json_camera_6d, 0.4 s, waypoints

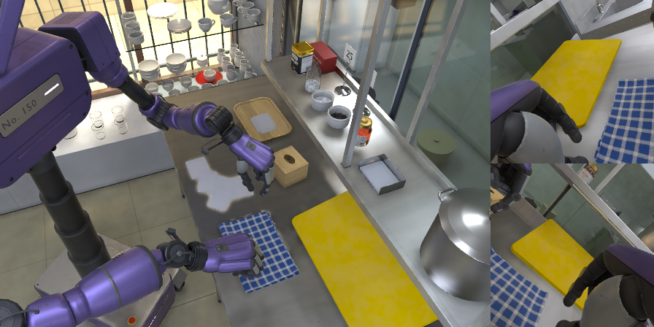R 12 365 1450, 37 62 69, 87 -50 -2, 13, tips 26 53 217, 34 109 219, 5 76 131, -17 70 115, -37 68 104. L 50 103 1718, 8 76 65, -92 -20 35, 12, tips 26 -54 218, 35 -108 219, 4 -76 130, -17 -70 116, -37 -69 104. Camera 1476, -1 -69 -73
{"right": {"position": [0.012, 0.365, 1.450], "rotation": [-0.333, -0.608, 0.721, 0.869, -0.495, -0.017], "gripper": 0.013, "thumb": [0.026, 0.053, 0.217], "index": [0.034, 0.109, 0.219], "middle": [0.005, 0.076, 0.131], "ring": [-0.017, 0.070, 0.115], "little": [-0.037, 0.068, 0.104]}, "left": {"position": [0.050, 0.103, 1.718], "rotation": [-0.392, 0.623, -0.677, -0.917, -0.201, 0.346], "gripper": 0.012, "thumb": [0.026, -0.054, 0.218], "index": [0.035, -0.108, 0.219], "middle": [0.004, -0.076, 0.130], "ring": [-0.017, -0.070, 0.116], "little": [-0.037, -0.069, 0.104]}}

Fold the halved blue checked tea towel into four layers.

{"right": {"position": [-0.080, 0.380, 1.413], "rotation": [-0.349, -0.636, 0.688, 0.892, -0.452, 0.035], "gripper": 0.014, "thumb": [0.026, 0.054, 0.217], "index": [0.035, 0.110, 0.219], "middle": [0.002, 0.076, 0.131], "ring": [-0.018, 0.071, 0.115], "little": [-0.037, 0.068, 0.104]}, "left": {"position": [0.013, 0.073, 1.717], "rotation": [-0.450, 0.622, -0.641, -0.887, -0.228, 0.401], "gripper": 0.013, "thumb": [0.026, -0.054, 0.218], "index": [0.034, -0.110, 0.219], "middle": [0.002, -0.076, 0.130], "ring": [-0.017, -0.070, 0.115], "little": [-0.037, -0.069, 0.104]}}
